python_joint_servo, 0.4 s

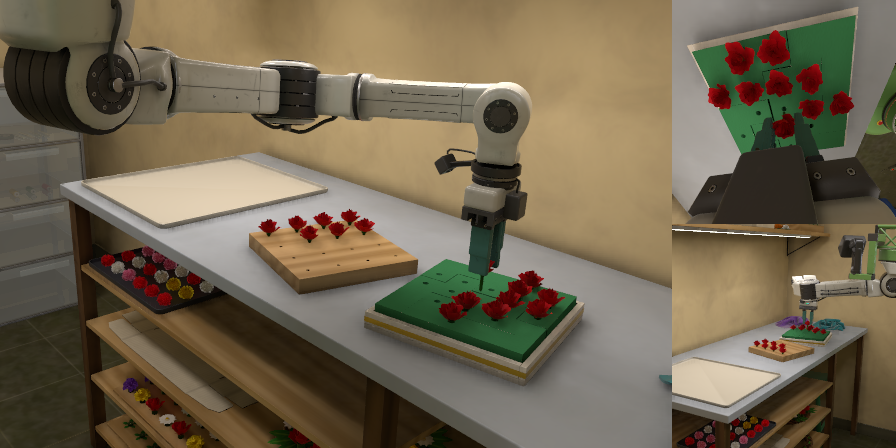R joints -16 82 86 78 -81 -92 17, 827 -236 103, 0 0 -100, -98 -19 0, 29. Torso joints 332. Base. Camera 9 -755 484, 66 68 -33, 73 -69 4
arm.servo_j([-0.283, 1.426, 1.504, 1.363, -1.414, -1.604, 0.304])
arm.gripper.move(0.029)
torso.move(0.332)
base.move(0.000, 0.000, 0.000)

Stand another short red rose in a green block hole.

arm.servo_j([-0.286, 1.411, 1.511, 1.363, -1.401, -1.594, 0.307])
arm.gripper.move(0.028)
